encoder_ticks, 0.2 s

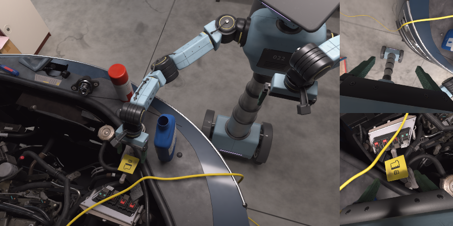R joints 75 43 -40 56 53 -89 7, 633 -477 1234, 43 -5 -90, -12 -99 0, 92. L joints 146 -5 -126 55 -24 99 -134, 422 -15 1473, 0 0 -100, 0 -100 0, 110. Torso joints 455. Camera 863 -207 2163, -43 -17 -89, -28 96 -5
2902,2537,1595,2688,2650,1032,2126,92,3711,1990,615,2676,1771,3172,526,110,455

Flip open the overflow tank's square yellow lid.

2888,2534,1596,2680,2647,1051,2123,92,3711,1990,615,2676,1771,3172,526,110,455
